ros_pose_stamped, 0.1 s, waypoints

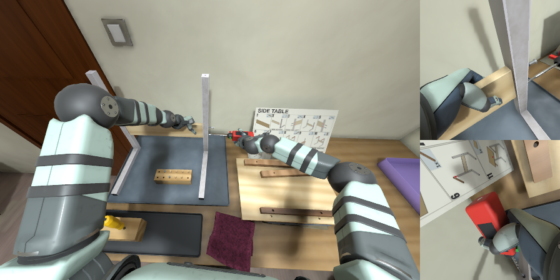R 697 -83 158, 97 26 -2, -3 1 -100, 14, tips 13 23 102, 19 51 104, 4 48 103, -10 57 100. L 665 146 182, 2 -46 -89, -100 -4 0, 9, tips 12 -22 105, 17 -44 105, 3 -43 105, -11 -44 102. Base. Head 6 48. Camera 160 25 698, 65 6 -76, 10 -100 1
right_pose: {position: {x: 0.6966, y: -0.0829, z: 0.1578}, orientation: {x: -0.564, y: 0.439, z: -0.422, w: 0.557}}
right_gripper: {position: 0.0141}
right_thumb: {thumb_x: 0.0130, thumb_y: 0.0229, thumb_z: 0.1020}
right_index: {index_x: 0.0195, index_y: 0.0514, index_z: 0.1036}
right_middle: {middle_x: 0.0037, middle_y: 0.0478, middle_z: 0.1034}
right_ring: {ring_x: -0.0103, ring_y: 0.0573, ring_z: 0.1004}
left_pose: {position: {x: 0.6651, y: 0.1458, z: 0.1819}, orientation: {x: 0.701, y: -0.673, z: 0.170, w: 0.165}}
left_gripper: {position: 0.0091}
left_thumb: {thumb_x: 0.0119, thumb_y: -0.0218, thumb_z: 0.1045}
left_index: {index_x: 0.0173, index_y: -0.0436, index_z: 0.1051}
left_middle: {middle_x: 0.0033, middle_y: -0.0434, middle_z: 0.1047}
left_ring: {ring_x: -0.0108, ring_y: -0.0438, ring_z: 0.1019}
base: {forward: 0.0000, left: 0.0000, turn_left: 0.000}
head: {pan: 0.097, tilt: 0.835}

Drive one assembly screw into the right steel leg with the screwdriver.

right_pose: {position: {x: 0.6949, y: -0.0757, z: 0.1575}, orientation: {x: -0.566, y: 0.441, z: -0.417, w: 0.558}}
right_gripper: {position: 0.0000}
right_thumb: {thumb_x: 0.0164, thumb_y: 0.0619, thumb_z: 0.0821}
right_index: {index_x: 0.0167, index_y: 0.0304, index_z: 0.0944}
right_middle: {middle_x: 0.0038, middle_y: 0.0394, middle_z: 0.0991}
right_ring: {ring_x: -0.0094, ring_y: 0.0482, ring_z: 0.0975}
left_pose: {position: {x: 0.6648, y: 0.1414, z: 0.1835}, orientation: {x: 0.700, y: -0.672, z: 0.174, w: 0.167}}
left_gripper: {position: 0.0000}
left_thumb: {thumb_x: 0.0194, thumb_y: -0.0710, thumb_z: 0.0726}
left_index: {index_x: 0.0155, index_y: -0.0217, index_z: 0.0919}
left_middle: {middle_x: 0.0053, middle_y: -0.0206, middle_z: 0.0861}
left_ring: {ring_x: -0.0088, ring_y: -0.0346, ring_z: 0.0981}
base: {forward: -0.0001, left: 0.0000, turn_left: 0.000}
